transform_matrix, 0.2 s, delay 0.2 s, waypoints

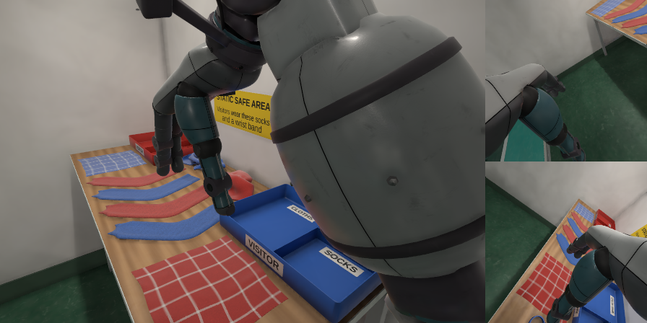R 600 -269 330, 0 0 -100, 100 0 0, 119, tips 21 -14 152, 30 130 154, 6 130 155. L 599 268 331, 0 0 -100, -100 0 0, 119, tips 21 14 152, 30 -130 154, 6 -130 154. Base. Camera 317 -120 477, 72 -60 -36, -64 -77 1
right matrix: 0.000 1.000 0.001 0.600 1.000 0.000 0.001 -0.269 0.001 0.001 -1.000 0.330; gripper: 0.119; thumb: 0.021 -0.014 0.152; index: 0.030 0.130 0.154; middle: 0.006 0.130 0.155
left matrix: 0.000 -1.000 -0.005 0.599 -1.000 0.000 0.003 0.268 -0.003 0.005 -1.000 0.331; gripper: 0.119; thumb: 0.021 0.014 0.152; index: 0.030 -0.130 0.154; middle: 0.006 -0.130 0.154
base: 0.000 0.000 0.000

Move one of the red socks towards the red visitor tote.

right matrix: 0.000 1.000 0.000 0.600 1.000 0.000 0.000 -0.270 0.000 0.000 -1.000 0.330
left matrix: 0.000 -1.000 0.000 0.599 -1.000 0.000 0.000 0.268 0.000 0.000 -1.000 0.331; thumb: 0.021 0.013 0.152
base: 0.051 0.067 -0.096
